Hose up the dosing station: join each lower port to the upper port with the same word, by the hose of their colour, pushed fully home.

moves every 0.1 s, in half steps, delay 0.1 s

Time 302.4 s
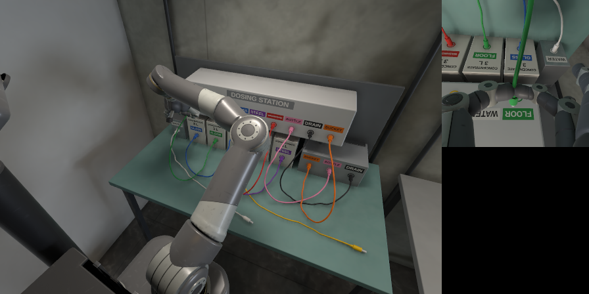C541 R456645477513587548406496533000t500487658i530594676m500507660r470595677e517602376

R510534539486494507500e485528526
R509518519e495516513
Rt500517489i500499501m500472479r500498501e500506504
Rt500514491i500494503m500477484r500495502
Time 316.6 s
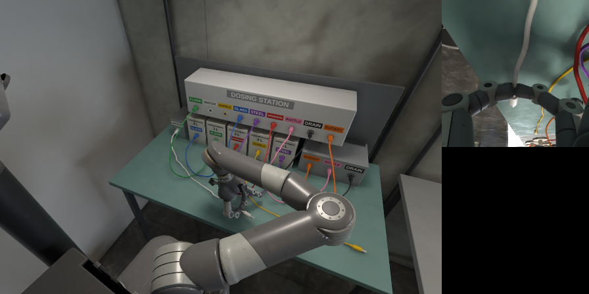C541 R517698381533593482557496582000t500487658i530612667m500508661r470603674e564624325

Ri500492505r500503498
Rt500510494i500492505r500507496
R500498500i500492505
R500478500i500494503
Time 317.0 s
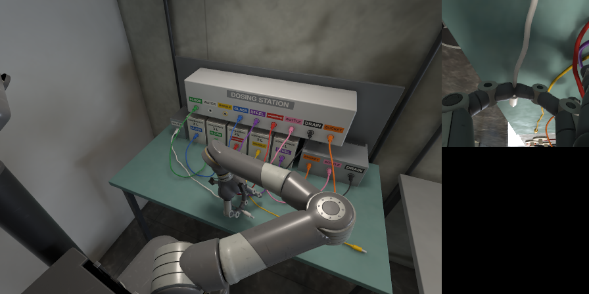C541 R517698381533593482557496582000t500487658i530603673m500508661r470604673e564624325

R500456500499500497500i500497501
R498434499498500495500i500499500r500502499
R491420501496498494500i500498501e477438503
R474422500499490491500t500511493i500496501m500482488e470438514
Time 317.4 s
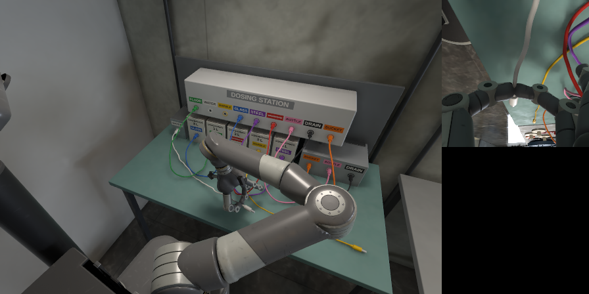C541 R516687381536591481556495582000t500487658i530599675m500508661r470607671e562616325

R455434499501480487500t500513492i500497501m500479485e465440527
R432452506504472486500t500515491i500497501m500476483
R418470516505468489500t500517489m500473480
R409480525504466491500t500518487m500471477e451474581
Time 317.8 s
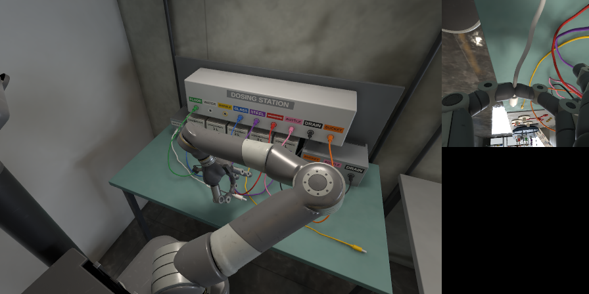C541 R502673383547588492538488592000t500487658i530595676m500508661r470606672e551602335

R406484534505466493500t500520486m500468474
R405488541504464495500t500518488i500498501m500471478r500501499
R409490542506464496500t500516489m500473480e438482572
R418488546506464496500t500518487i500499500m500470477e443486559
